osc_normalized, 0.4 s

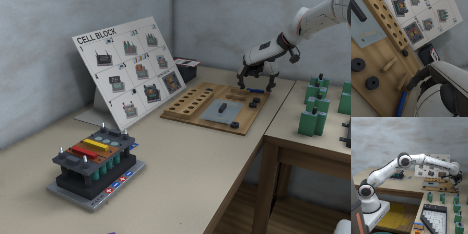R 574 -635 36, 9 -35 -93, 98 22 1, 47, tips 22 22 177, 30 119 179, 9 62 105, -14 57 93, -30 55 85. Base. Camera 173 497 469, 51 -74 -44, -83 -56 0

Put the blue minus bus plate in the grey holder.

[-0.003, 0.004, 0.062, 0.000, 0.000, 0.000, 0.21, -0.005, -0.017, -0.006, -0.029, -0.007, -0.006, 0.000, 0.000, 0.000, 0.000, 0.000, 0.000, 0.000, 0.000, 0.000, 0.000, 0.000, 0.000]
